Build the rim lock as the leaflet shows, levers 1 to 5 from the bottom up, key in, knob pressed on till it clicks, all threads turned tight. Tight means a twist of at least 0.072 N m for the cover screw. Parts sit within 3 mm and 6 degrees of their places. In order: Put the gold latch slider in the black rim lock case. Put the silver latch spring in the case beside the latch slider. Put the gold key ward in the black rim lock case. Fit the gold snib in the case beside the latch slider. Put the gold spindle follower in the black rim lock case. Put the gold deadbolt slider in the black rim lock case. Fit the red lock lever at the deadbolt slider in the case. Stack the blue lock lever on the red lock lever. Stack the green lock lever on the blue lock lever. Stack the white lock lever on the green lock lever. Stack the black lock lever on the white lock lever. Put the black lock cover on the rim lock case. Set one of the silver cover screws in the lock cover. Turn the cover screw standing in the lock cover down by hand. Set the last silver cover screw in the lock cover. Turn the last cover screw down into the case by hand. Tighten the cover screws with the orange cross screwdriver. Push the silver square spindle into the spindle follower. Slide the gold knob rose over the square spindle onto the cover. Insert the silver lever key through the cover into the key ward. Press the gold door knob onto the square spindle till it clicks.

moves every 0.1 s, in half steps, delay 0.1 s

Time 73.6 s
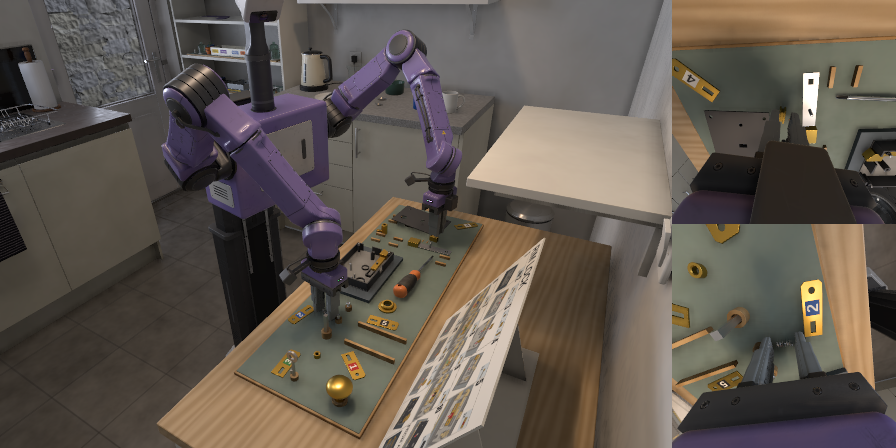C530 R491665434500600500426500567032e438545443 L566659508500600500432500427015e547547567

hold
hold
hold
hold
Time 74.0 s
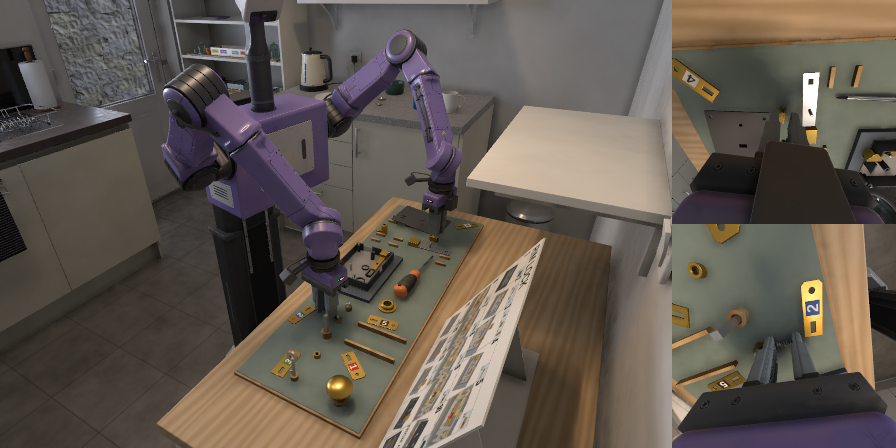C530 R491665434500600500426500567023e438545443 L566659508500600500432500427015e547547567

R500500500500500500495
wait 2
R500482500
R504462505500506500500
R521446528500532500500
R540442555500562500500
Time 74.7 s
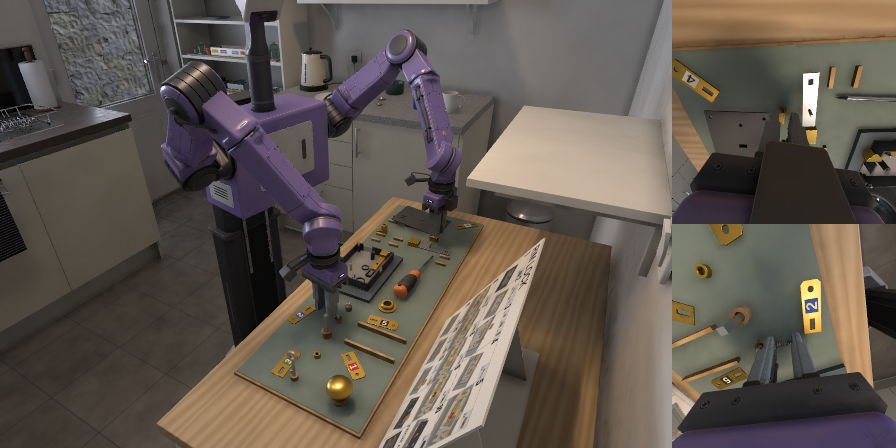C530 R492660435500600500429500570023e436543444 L566659508500600500432500427015e547547567

R560450577500590500500
R573460591500604500500
R579468597500612500500e564482602
R581472598501614498500
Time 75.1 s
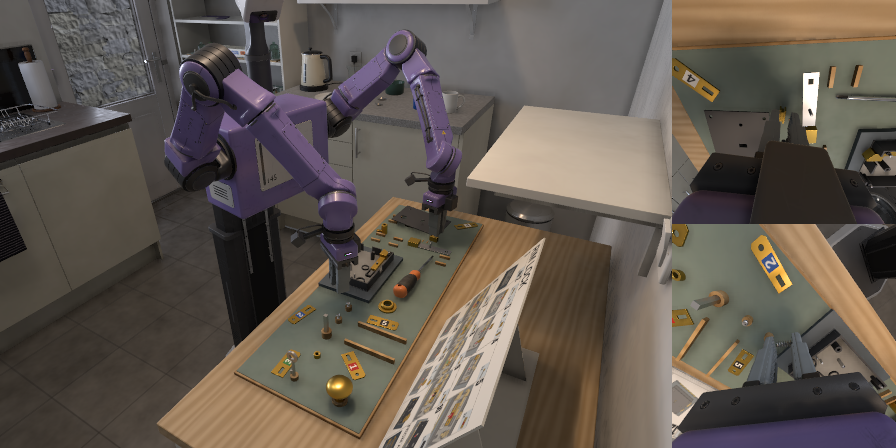C530 R502653448500600499473501596023e445538460 L566659508500600500432500427015e547547567

R579476597501614498500
R574482594501610498500e552506584
R563498579501594498500e545514555
R548514561501572498500e537520528
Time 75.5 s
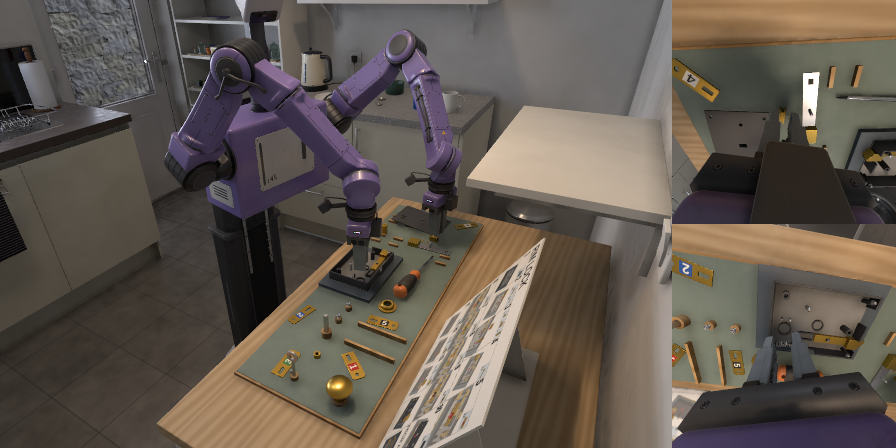C530 R514650462500600499532501595023e453538474 L566659508500600500432500427015e547547567

R530526537503544499500e529522505
R515528518e520518493
R505520507e510512490
Re506506494
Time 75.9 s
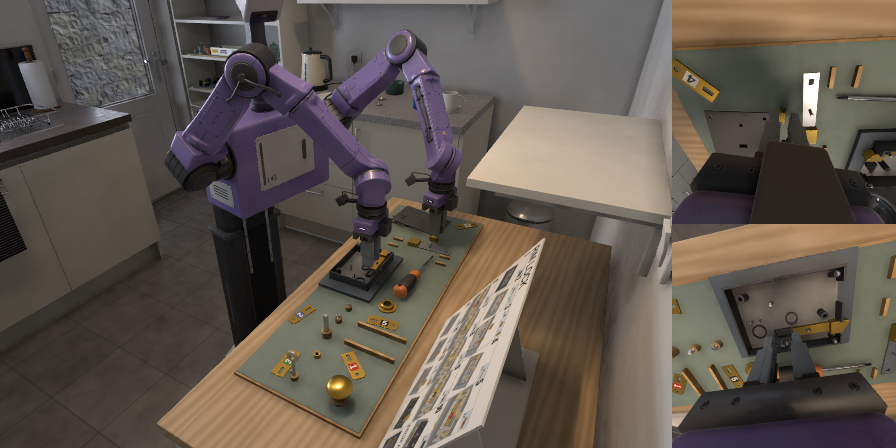C530 R518654467500600500550500587023e457541474 L566659508500600500432500427015e547547567

hold
hold
hold
R499502497e499502493
R499506497e500504488
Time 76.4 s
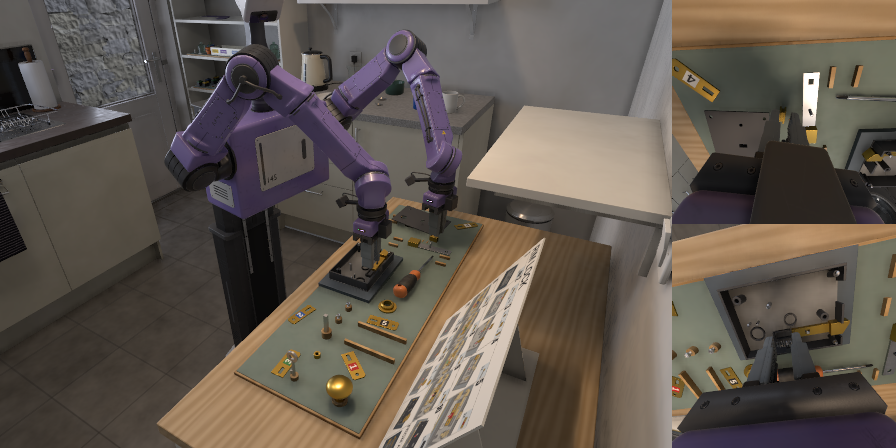C530 R518654467500600500550500587023e458541474 L566659508500600500432500427015e547547567

R500514500e504508484
R500524500e509512484
R500528500e512514486
R500526500e512512491
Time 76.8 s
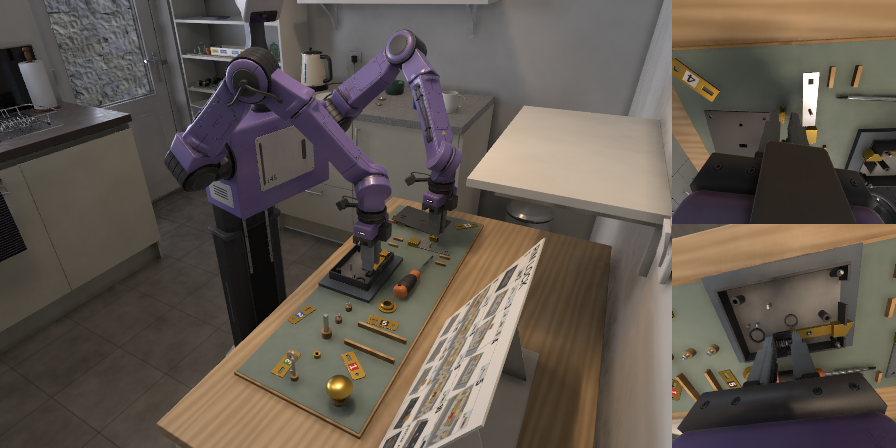C530 R518657467500600500550500587023e459543471 L566659508500600500432500427015e547547567

Re509508496
R500510500
hold
hold
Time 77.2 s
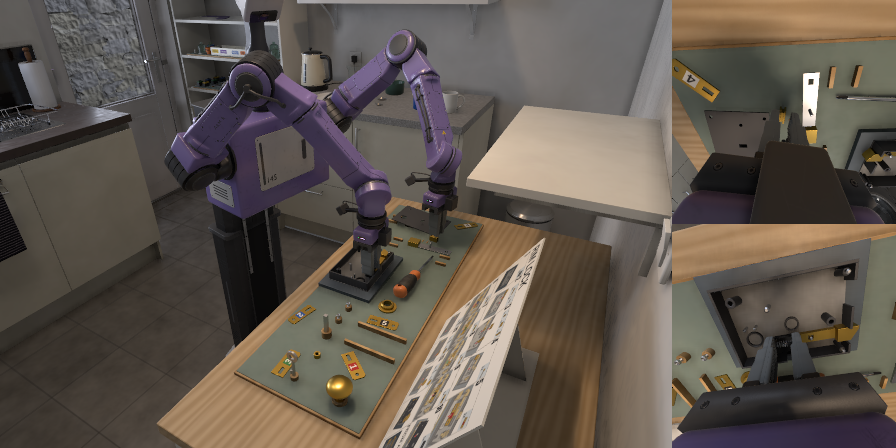C530 R518660467500600500550500587023e460544471 L566659508500600500432500427015e547547567

hold
R500502500
R498504499
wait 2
R500502500
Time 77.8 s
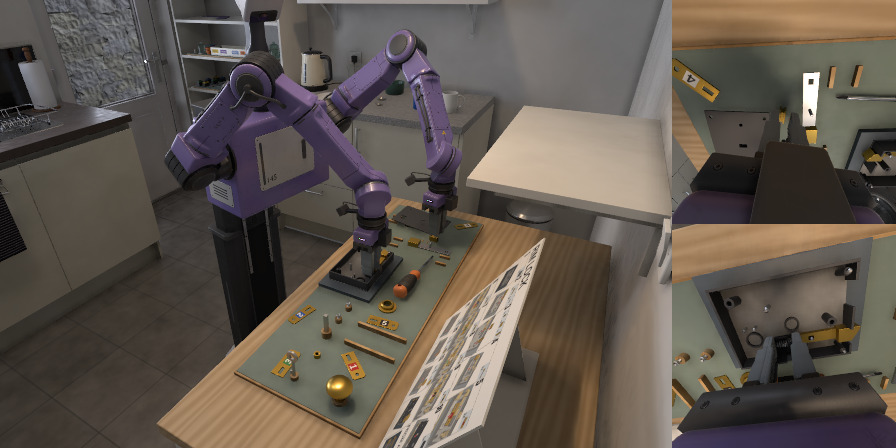C530 R518660467500600500550500587023e460544471 L566659508500600500432500427015e547547567

R500502500
hold
hold
R500500500498500499510
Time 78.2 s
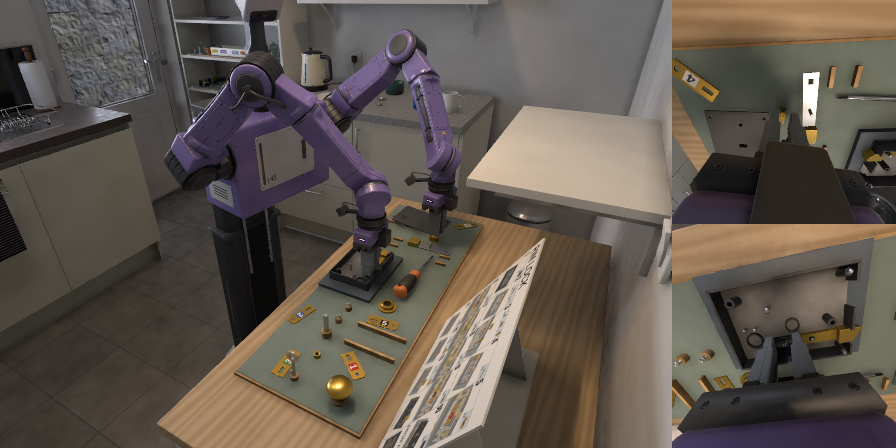C530 R518660467500600500550500587023e460544471 L566659508500600500432500427015e547547567

R500500500498500499504
R500500500
hold
R500490500
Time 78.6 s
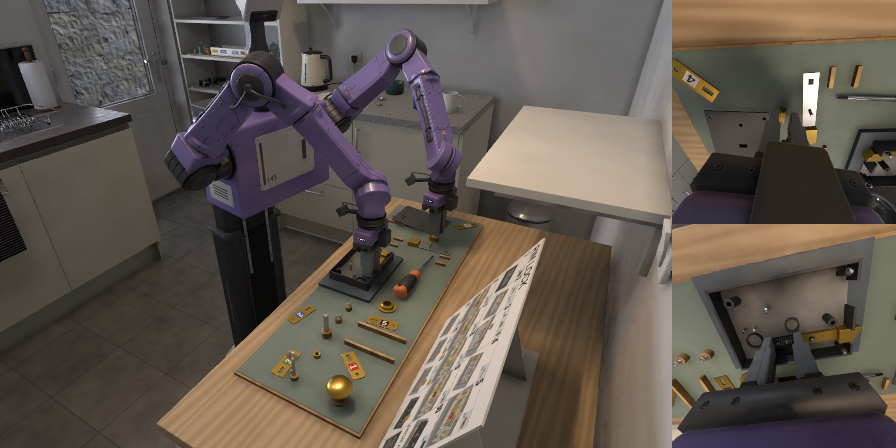C530 R518660467500600500550500587027e460544471 L566659508500600500432500427015e547547567

R500474500
R493454487500490500500
R480440461502472501500
R466444430502452501500
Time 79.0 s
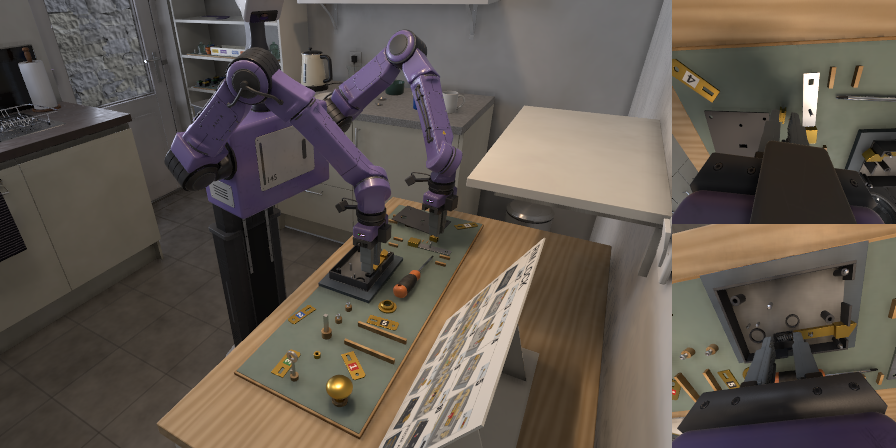C530 R517655465500600500545500589027e456541470 L566659508500600500432500427015e547547567

R453458403500432500500
R446476387500420500500
R443488381499414502500
R442492378499412502500e422522394
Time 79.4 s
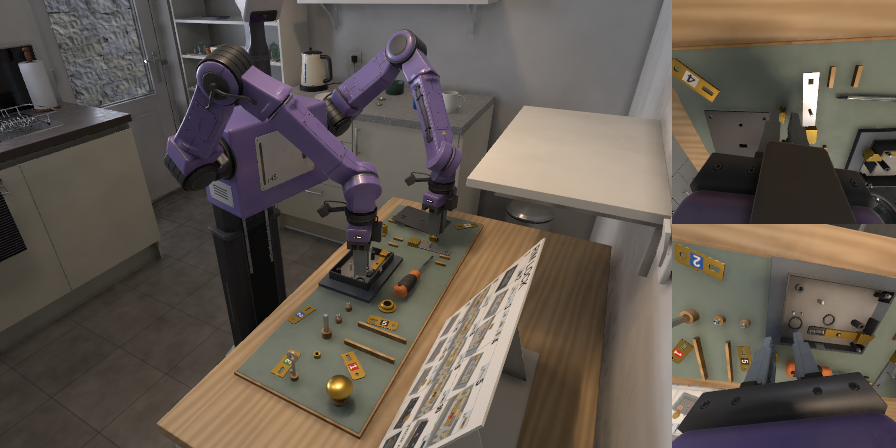C530 R509649449501600500507500600027e445540456 L566659508500600500432500427015e547547567

R440494377499412502500
R440492377500410500500
R439494376500410500500
R440494375497410501500
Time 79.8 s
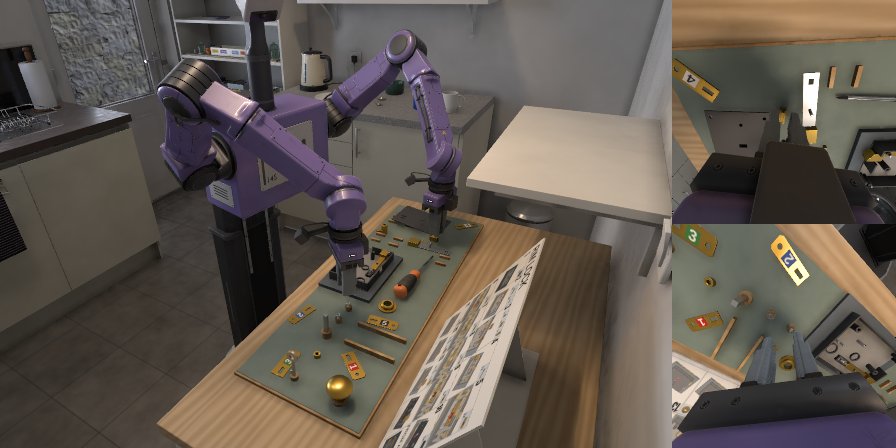C530 R500648430501600501459499591027e432545440 L566659508500600500432500427015e547547567

R440494377497412501500
R444506384497416501500
R448526396499424502500
R461546418500442500500
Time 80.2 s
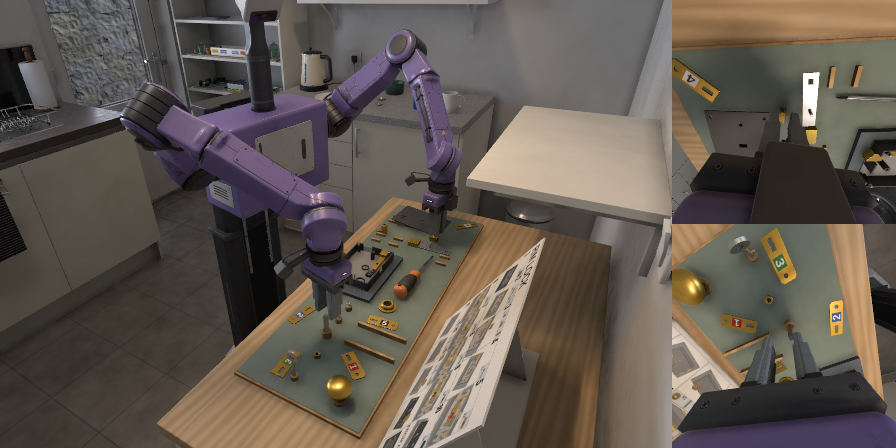C530 R491648411500600500422500563027e420553430 L566659508500600500432500427015e547547567

R475562450500464500500e487550465
R490562476e502538476
R497550494e508526486
R501532498
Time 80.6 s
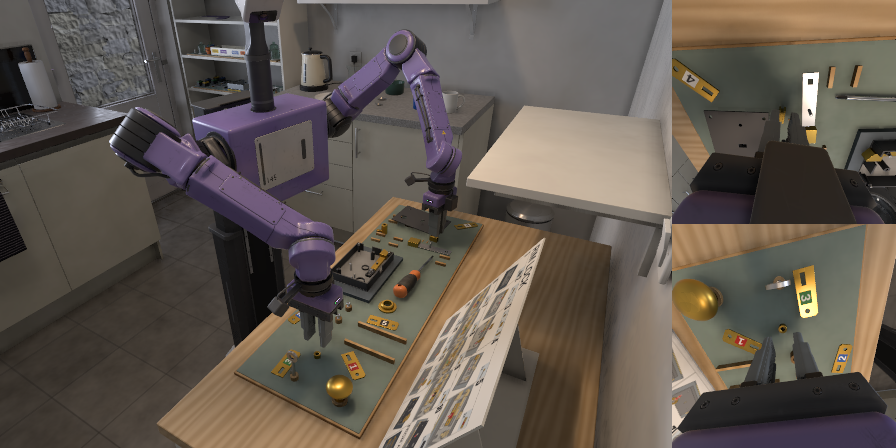C530 R488658405500600501413500550027e419560425 L566659508500600500432500427015e547547567

R500518500
hold
hold
hold
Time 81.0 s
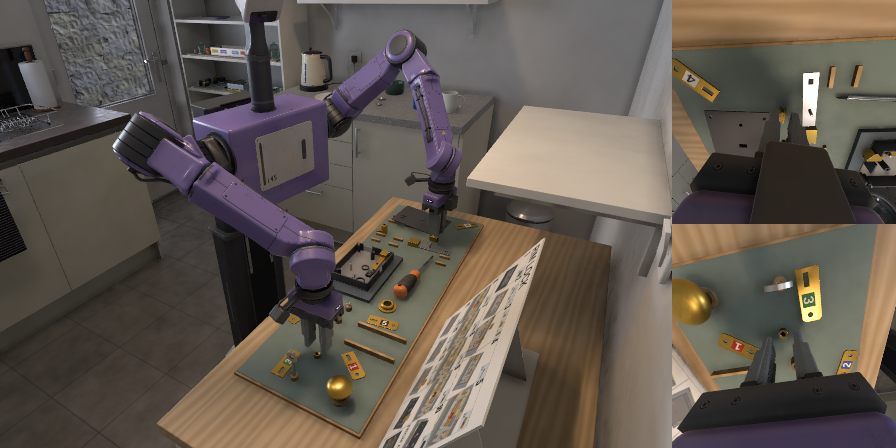C530 R488660404500600500413500550027e419561425 L566659508500600500432500427015e547547567

hold
R500510500
R500522500
R500530500
R501528498
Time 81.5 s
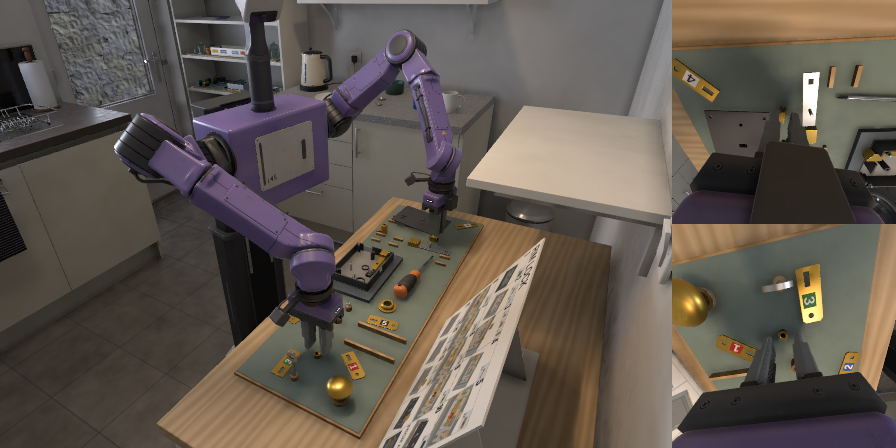C530 R488663404500600500413500550027e420562424 L566659508500600500432500427015e547547567

R500518500
hold
hold
hold
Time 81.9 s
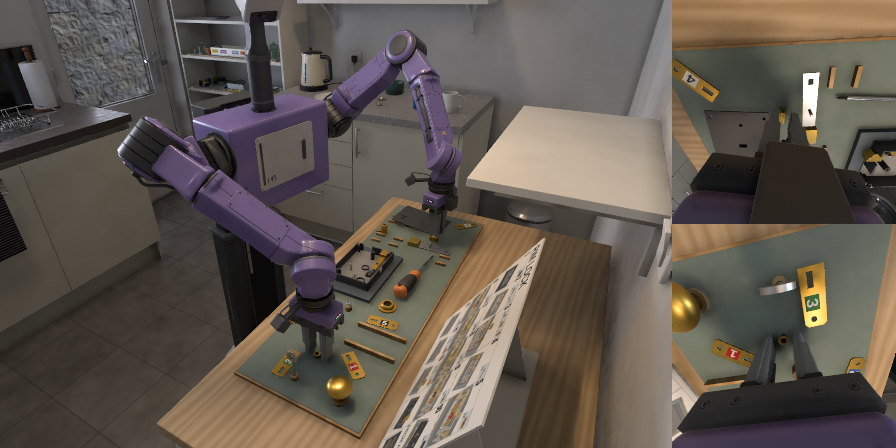C530 R488665404500600500413500550027e421563424 L566659508500600500432500427015e547547567

R500500500500500500479
hold
hold
hold
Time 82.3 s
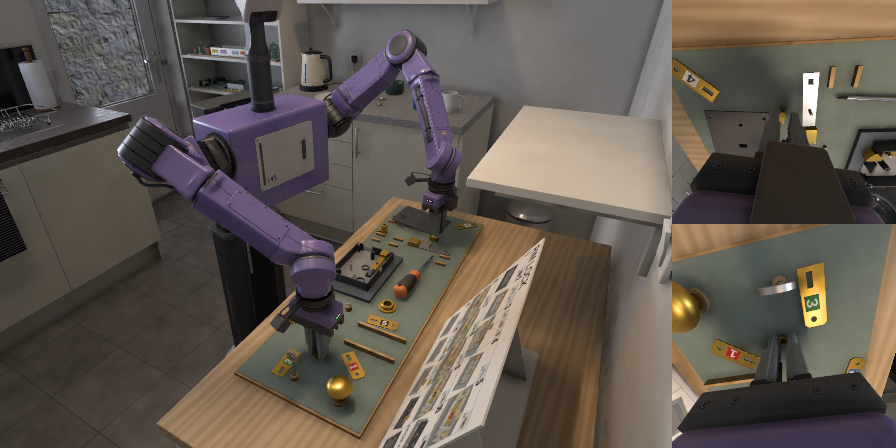C530 R488665404500600500413500550012e421563424 L566659508500600500432500427015e547547567

hold
hold
R500480500
R500456500
R502420505500496500500
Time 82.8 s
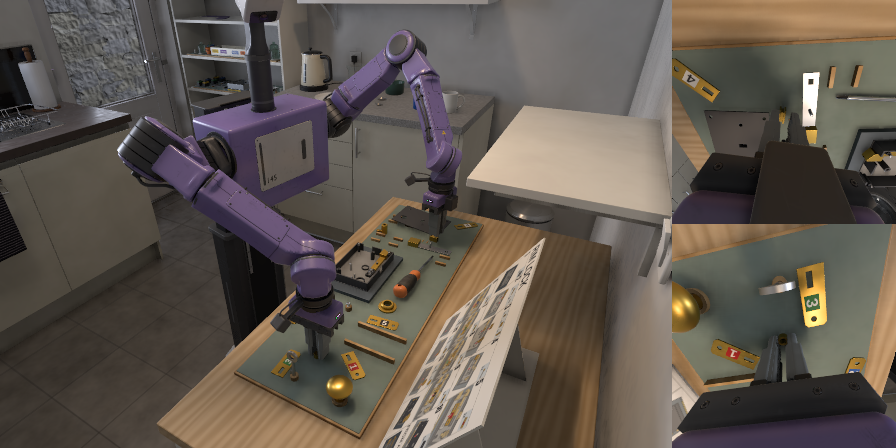C530 R488664404500600500413500550012e420562424 L566659508500600500432500427015e547547567

R505398519500490500500
R519406552500472500500e479462521
R531430588499454502500e496470519
R541464615499438502500
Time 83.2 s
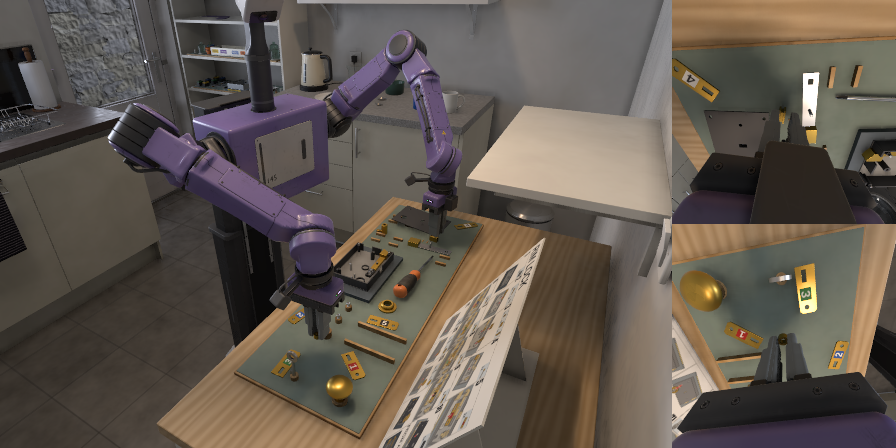C530 R490649409501600500410501543012e417556427 L566659508500600500432500427015e547547567

R547488629500430500500
R548502635502428501500
R549506637502426501500
R549508637502426501500
